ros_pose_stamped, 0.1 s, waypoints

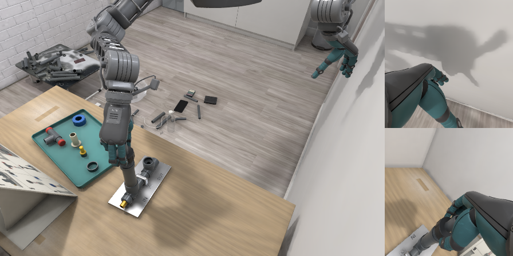R 607 -521 211, 2 -1 -100, 90 -43 2, 39, tips 14 18 124, 24 72 125, 6 72 125, -10 43 56. L 556 128 317, -3 -6 -100, -8 -100 6, 96, tips 15 12 123, 21 -106 124, 4 -106 125, -13 -107 122. Base. Camera 1078 -514 766, -66 25 -71, 31 95 5
right_pose: {position: {x: 0.6074, y: -0.5215, z: 0.2109}, orientation: {x: 0.846, y: 0.534, z: 0.005, w: 0.007}}
right_gripper: {position: 0.0392}
right_thumb: {thumb_x: 0.0144, thumb_y: 0.0179, thumb_z: 0.1242}
right_index: {index_x: 0.0240, index_y: 0.0720, index_z: 0.1252}
right_middle: {middle_x: 0.0060, middle_y: 0.0722, middle_z: 0.1252}
right_ring: {ring_x: -0.0100, ring_y: 0.0432, ring_z: 0.0558}
left_pose: {position: {x: 0.5564, y: 0.1284, z: 0.3166}, orientation: {x: 0.999, y: -0.039, z: -0.012, w: 0.030}}
left_gripper: {position: 0.0960}
left_thumb: {thumb_x: 0.0150, thumb_y: 0.0120, thumb_z: 0.1231}
left_index: {index_x: 0.0211, index_y: -0.1057, index_z: 0.1242}
left_middle: {middle_x: 0.0040, middle_y: -0.1062, middle_z: 0.1253}
left_ring: {ring_x: -0.0126, ring_y: -0.1069, ring_z: 0.1215}
base: {forward: 0.0000, left: 0.0000, turn_left: 0.000}

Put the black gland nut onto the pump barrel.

right_pose: {position: {x: 0.6075, y: -0.5213, z: 0.2023}, orientation: {x: 0.846, y: 0.534, z: 0.007, w: 0.006}}
right_gripper: {position: 0.0244}
right_thumb: {thumb_x: 0.0169, thumb_y: 0.0406, thumb_z: 0.1192}
right_index: {index_x: 0.0224, index_y: 0.0602, index_z: 0.1224}
right_middle: {middle_x: 0.0059, middle_y: 0.0613, middle_z: 0.1220}
right_ring: {ring_x: -0.0100, ring_y: 0.0424, ring_z: 0.0557}
left_pose: {position: {x: 0.5563, y: 0.1281, z: 0.3167}, orientation: {x: 0.999, y: -0.037, z: -0.007, w: 0.030}}
base: {forward: 0.0001, left: -0.0002, turn_left: 0.001}
